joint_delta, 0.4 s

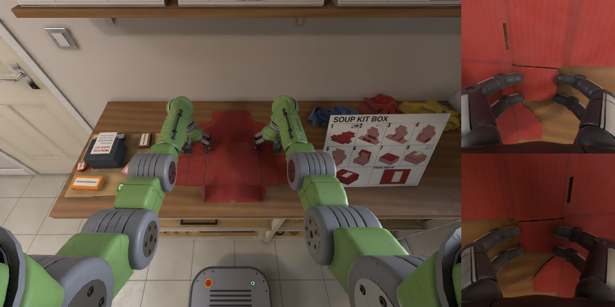R joints 0 40 20 25 40 -102 -59, 655 -165 4, 0 13 -99, -1 99 13, 48, tips 18 -34 132, 18 29 131, -18 30 131, -18 -33 132. L joints -1 38 23 24 39 -102 -57, 651 150 4, 0 -13 -99, -1 99 -13, 48, tips 18 34 132, 18 -29 130, -18 -29 130, -18 33 131. Torso joints 775. Base. Head 0 55. Camera 107 0 751, 57 0 -82, 0 -100 0

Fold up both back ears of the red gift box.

R489464571512534438547486t500508497i500500500m500500500r500506498 L488466570508532442545486t500492499i500500500m500500500r500494499 B500500500
